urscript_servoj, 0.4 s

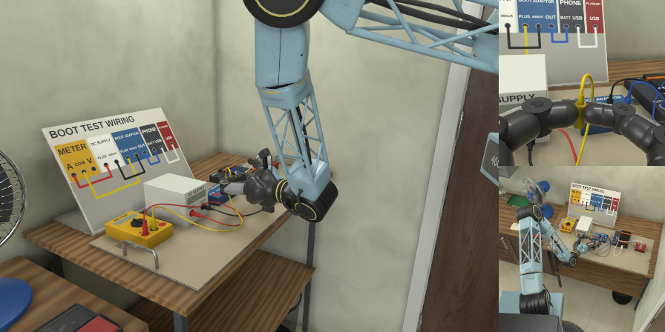R joints -13 70 -27 125 -155 83 -61, 728 -247 114, 87 -48 -10, -48 -87 0, 3, tips 0 -15 157, 30 95 176, 0 11 159, -30 95 176. Torso joints 597. Base. Camera 449 605 452, 24 -92 -32, -97 -26 0
servoj([-0.2222, 1.2135, -0.4783, 2.1835, -2.6969, 1.4497, -1.0719])
rq_move(250)
set_thumb([0.000, -0.015, 0.157])
set_index([0.030, 0.095, 0.176])
set_middle([0.000, 0.011, 0.159])
set_ring([-0.030, 0.095, 0.176])
set_torso([0.597])
set_base([0.000, 0.000, 0.0000])

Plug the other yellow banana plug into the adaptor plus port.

servoj([-0.1393, 1.3287, -0.5362, 2.0154, -2.8022, 1.5040, -1.0323])
rq_move(255)
set_thumb([0.000, -0.003, 0.149])
set_middle([0.000, -0.010, 0.146])
set_base([0.000, 0.000, 0.0002])
